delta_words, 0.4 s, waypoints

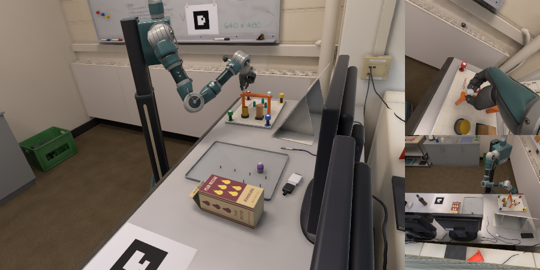R 181 520 1435, -14 98 13, 59 -2 81, 12, tips 15 34 124, 23 61 125, 6 60 125, -10 42 56, -22 41 51. Base. Camera 1420, -5 49 87, 99 10 0

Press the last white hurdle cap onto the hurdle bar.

R left 1 down 7 tipaway 1 close 12t501516495i499493497m500491496r499500501l501499501 B500500500
